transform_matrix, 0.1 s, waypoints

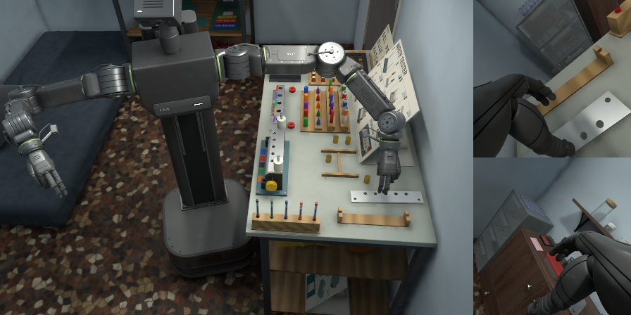R 442 -372 292, 31 14 -94, 85 40 34, 71, tips 13 -3 105, 20 81 105, 5 81 106, -8 34 56, -18 33 50. L 469 599 85, -1 -3 -100, -97 25 0, 63, tips 12 -2 105, 20 -77 106, 5 -77 105, -8 -34 55, -18 -33 50. Base. Camera 1298 59 1190, -69 6 -72, 17 98 -7
right matrix: -0.422 0.852 0.309 0.442 0.907 0.398 0.141 -0.372 -0.003 0.340 -0.941 0.292; gripper: 0.071; thumb: 0.013 -0.003 0.105; index: 0.020 0.081 0.105; middle: 0.005 0.081 0.106; ring: -0.008 0.034 0.056; little: -0.018 0.033 0.050
left matrix: -0.253 -0.967 -0.009 0.469 -0.967 0.253 -0.034 0.599 0.035 0.000 -0.999 0.085; gripper: 0.063; thumb: 0.012 -0.002 0.105; index: 0.020 -0.077 0.106; middle: 0.005 -0.077 0.105; ring: -0.008 -0.034 0.055; little: -0.018 -0.033 0.050
base: 0.000 0.000 0.000

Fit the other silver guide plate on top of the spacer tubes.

right matrix: -0.423 0.853 0.305 0.441 0.906 0.397 0.144 -0.372 0.001 0.337 -0.941 0.292; gripper: 0.073; index: 0.020 0.082 0.106; middle: 0.005 0.082 0.106; ring: -0.008 0.034 0.055; little: -0.017 0.033 0.050
left matrix: -0.244 -0.970 0.003 0.481 -0.970 0.244 -0.005 0.628 0.005 -0.004 -1.000 0.061; gripper: 0.062; index: 0.020 -0.077 0.105; little: -0.018 -0.034 0.049
base: 0.000 0.000 -0.001
